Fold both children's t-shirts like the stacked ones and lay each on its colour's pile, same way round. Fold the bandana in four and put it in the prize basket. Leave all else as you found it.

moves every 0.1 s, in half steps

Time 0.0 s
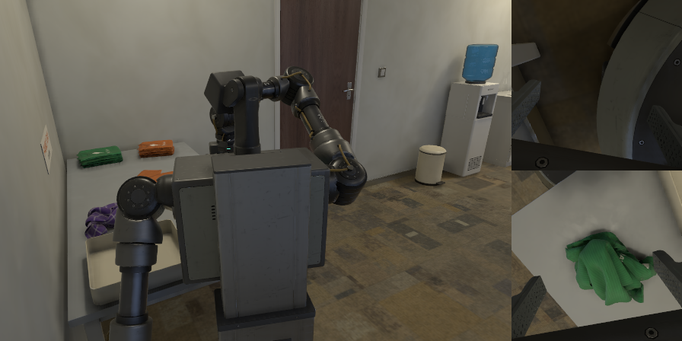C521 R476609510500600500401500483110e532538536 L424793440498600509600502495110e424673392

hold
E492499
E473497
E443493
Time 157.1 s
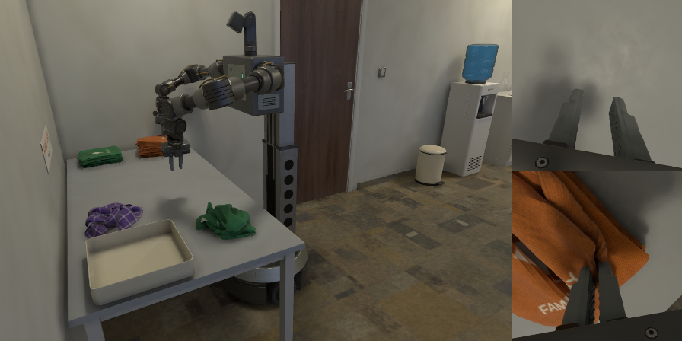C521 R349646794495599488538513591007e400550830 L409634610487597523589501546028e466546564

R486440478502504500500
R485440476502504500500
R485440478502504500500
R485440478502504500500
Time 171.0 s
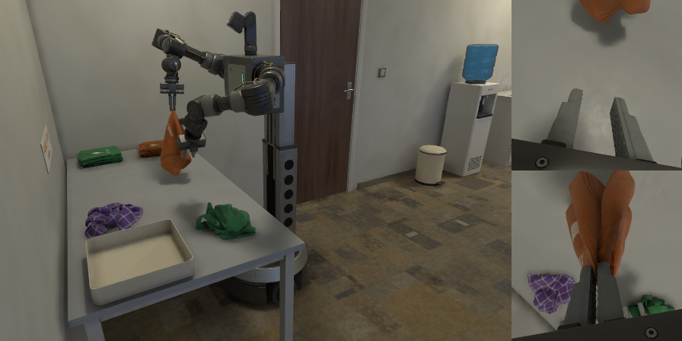C521 R400581667497598480596508525005e379500736 L425619607472581552589501546030e501548549

R574518501502534492500 L543500483484500490500
R574516501502534492500e515496460 L542500485486502491500
R574516501502534492500 L542500487485502493500
R571516502502534492500 L542500485485500493500
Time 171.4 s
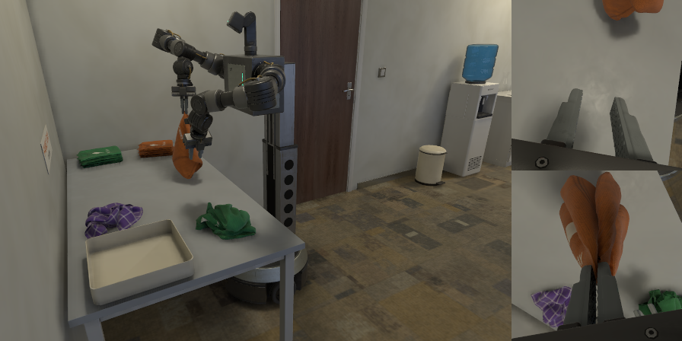C521 R414585667498598482600503503004e382500727 L433620604477587544589501546030e504545548

R566518501502532492500 L538500486485500493500
R533534501501520494500 L525500491491500494500
R498552502
R473562502500502498500
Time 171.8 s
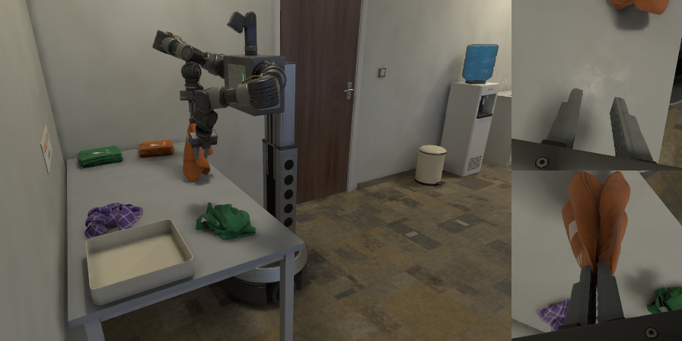C521 R422590667498599483599500488004e383504721 L439620602479590538589501546030e506544548

R465562502
R460556503
R456550502500500500500
R454544502e479536520
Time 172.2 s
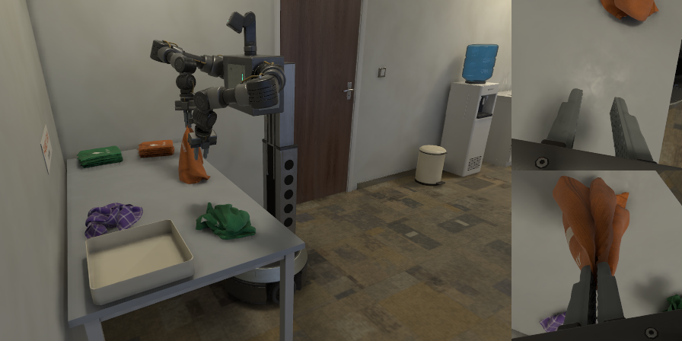C521 R414603667500599484599499488004e378514723 L438620602480590538589501546030e506543548

R452544503500500498500e483532521
R452544503e482534523 L500500500
R452546503500500498500 Le500492500
R454544502
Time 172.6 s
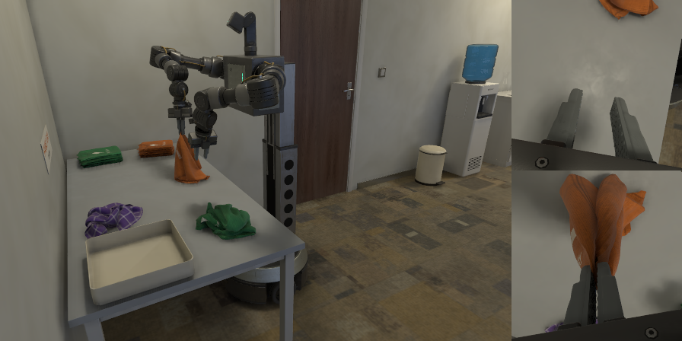C521 R405612668501599484599497488004e374521727 L439620602480590538589501546030e506543548

R454544502
R454544502500502498500
R452544503
R452546503502500498500
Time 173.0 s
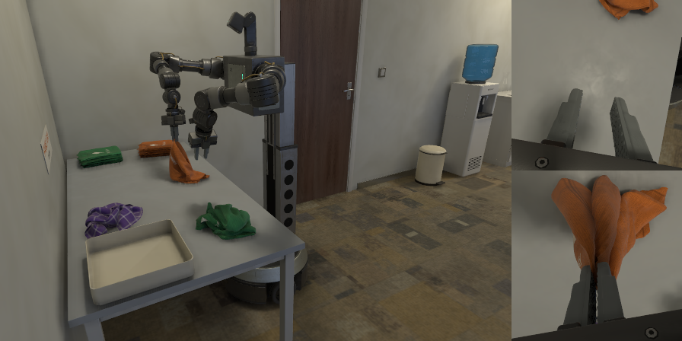C521 R397619668502599485599496488004e372528730 L439620602480590538589501546030e506542548

R452546503500500498500
R452544503500500498500
R452544503500500498500
R452544501500500498500
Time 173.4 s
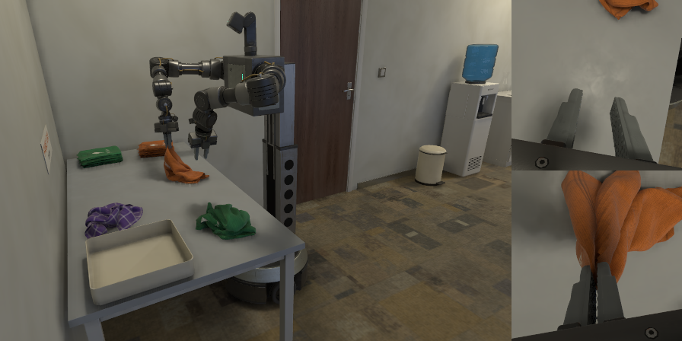C521 R386629669503599486599495488004e370535733 L439620602480590538589501546030e506542548

R452546503503500497500e498528502
R452546503e498524498
R452544501500500498500
R454544504500500498500
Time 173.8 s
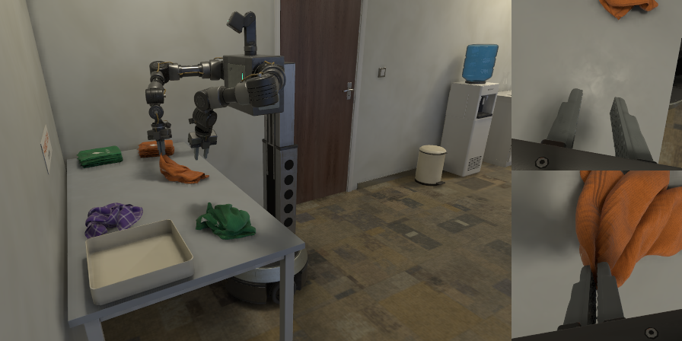C521 R377638670506599487599493489004e370541733 L439620602480590538589501546030e506542548

R452546503
R452544503501500496500
R451542501499500494500
R449540500498500491500
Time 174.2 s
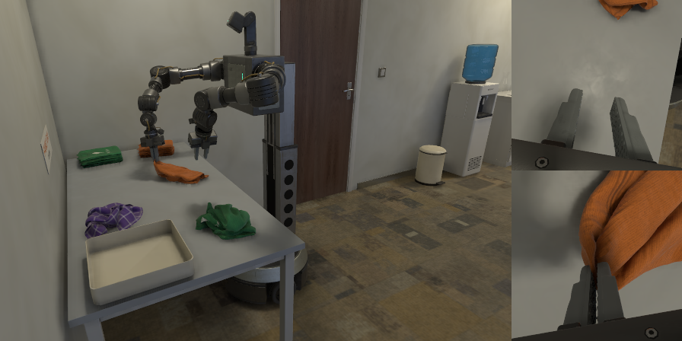C521 R367647670509599487599490489004e371547731 L439620602480590538589501546030e506542548

R449540500497500493500
R449540500497500493500
R451540501499500494500
R448542502500500492500
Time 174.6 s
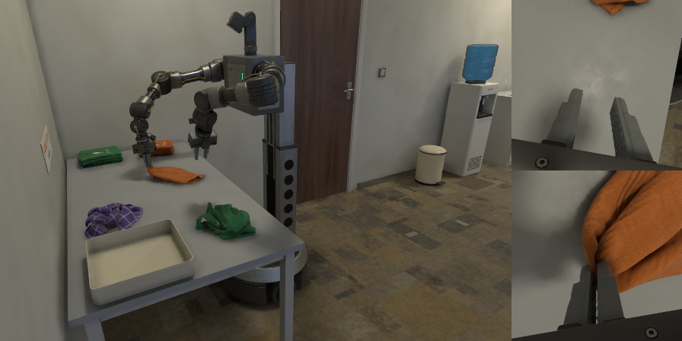C521 R358654670513598486598485489004e373554727 L439620602480590538589501546030e506542548

R452538501497500493500
R469524501
R485508501
hold
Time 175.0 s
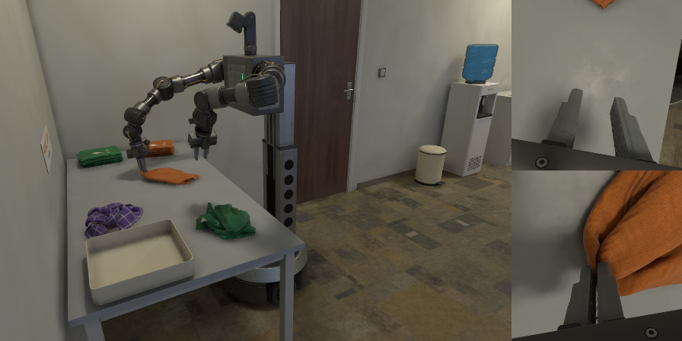C521 R351661671517597485598481490004e376560722 L439620601480590538589501546030e506542548

hold
hold
hold
hold
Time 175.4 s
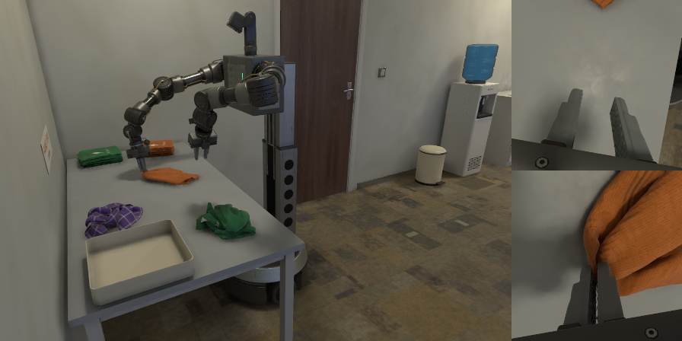C521 R351661671517597485598481490004e376560722 L439620602480590538589501546030e506542548

R500500500 L500500502
hold
hold
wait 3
R500500500500502498518 L497502505498500500500
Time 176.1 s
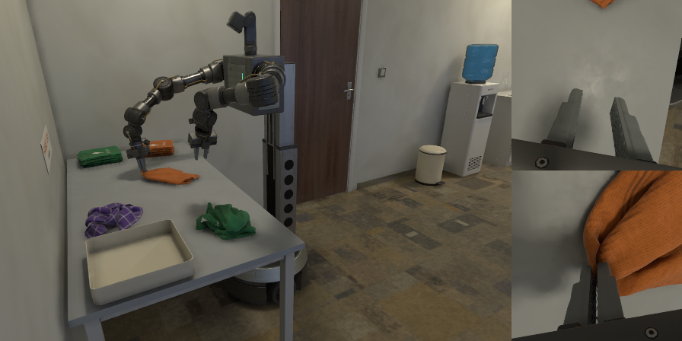C521 R351661671517597485598481490004e376560721 L439620602480590538589501546030e506542548

R500498502 L489514528496500499500
L481526555494502499500
R500498502 L475536572493502496500
R500498502 L473536574493502496500
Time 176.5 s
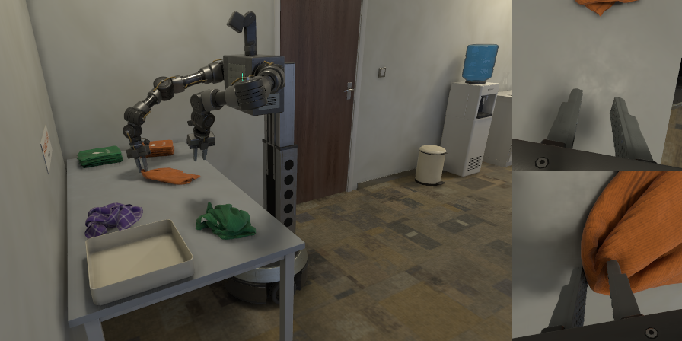C521 R351660671518597485597481489022e376560721 L435625612482592534589501545030e496545550

R500496502502500500500 L476538570493502496500
L481536563
L482538561496500499500
R502494500500498500514 L482538561496500499500
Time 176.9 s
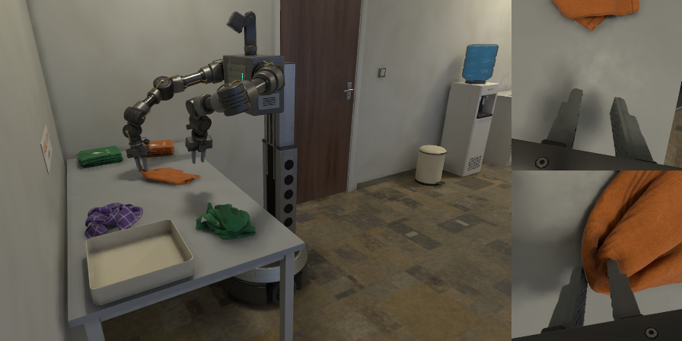C521 R351660671517598486598481489022e376560721 L431633625483594531590501544030e480550556

R502478502498496502500 L480540567494500499500
R499462506495494505500 L479540573e423528548
R501450506494494509500e473450547 L478540577496502499500
R503446507494492509500e476444542 L479540575
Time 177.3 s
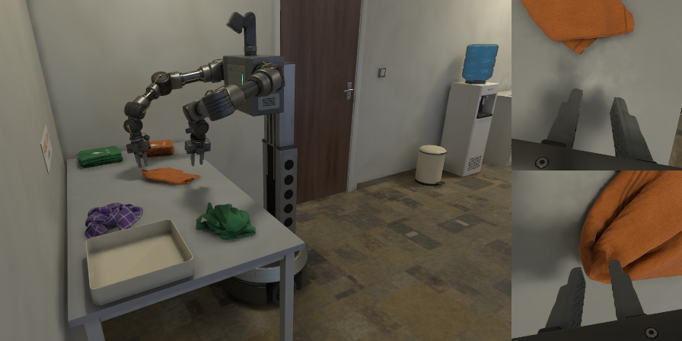C521 R351652672514598484599485493033e373554727 L427641639485595528590502543030e465556565

R503446505496492509500e483448537 L479542575496502499500
R505452507496492509500 L480542569
R526470510494484509500 L486532554496502499500
R548488515492474508500 L488520534
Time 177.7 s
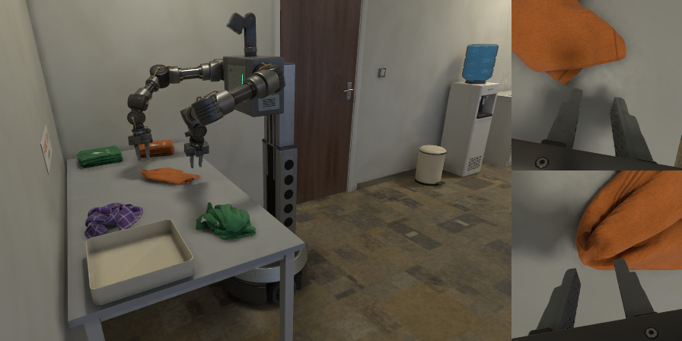C521 R352645673509598482600490500036e370545735 L424647651485595527590502543030e453563577

R565502519492468508500 L495516523498502500500
R565504519494468509500 L496516519498502500500
R566504517494466509500 L494516519498502500500
R566504517494466509500 L493518521498502500500
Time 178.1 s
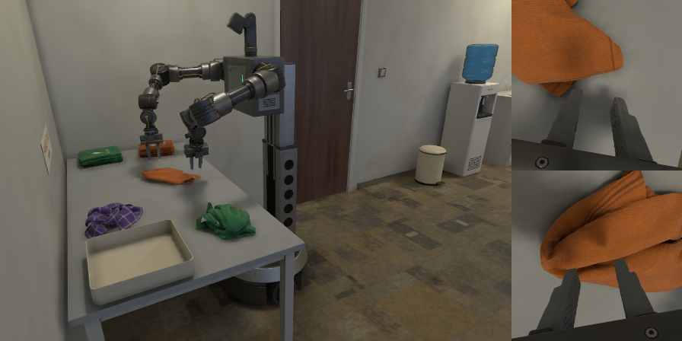C521 R367645677507597479597498525036e368544743 L422651655486596525591502541030e450566582

R563504519492468508500e495490521 L493518521498502500500
R565504519492468508500e496494518 L495516521496502499500
R565504519494468509500e498496516 L493516521
R567506520495466511500e497500512 L495518521
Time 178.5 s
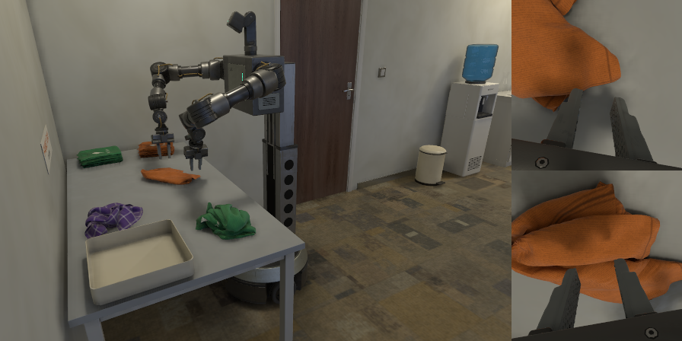C521 R379646681506597476589506545036e367543747 L421655660487596524591502540030e447568587

R564502517493468511500 L494516519498500500500
R563508519494468509500 L496518519498502500500
R555528519496476507500 L494518519498502500500
R549554519499482506500 L495526521
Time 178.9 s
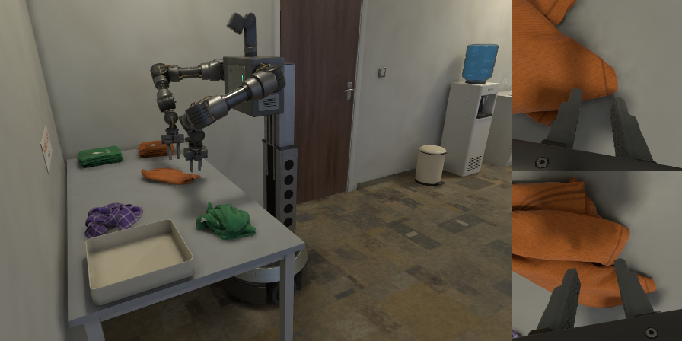C521 R391650684505596473578513561036e367545748 L420658664488597523592502539030e444571592

R543568516499486504500e506570501 L493528521
R540564515500488502500e508572508 L494526519
R526544510 L497518514
R511518507
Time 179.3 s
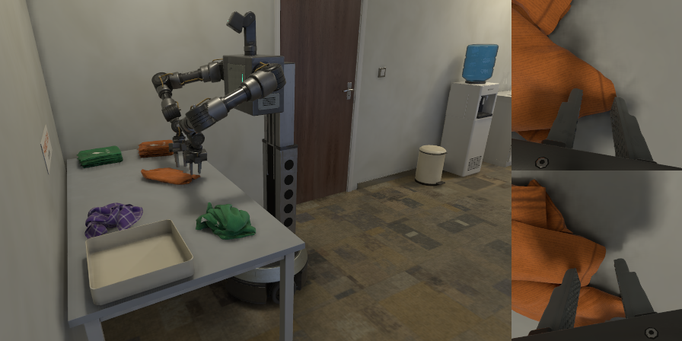C521 R397661686505596473574514566036e368557749 L419663667488597522592502539030e444574596

R502502500
hold
hold
hold
hold
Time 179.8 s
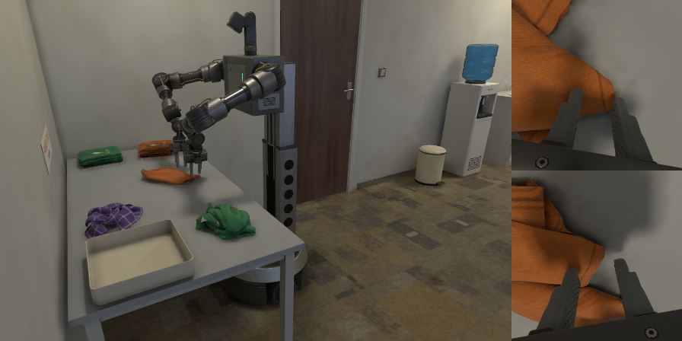C521 R398661686505596474574514566036e368557749 L419663667488597523592502539030e444575596

R495524493500498500500 L500516500
R492544488 L498530500
R494540488500498498500 L500528500
R497518495 L498512500
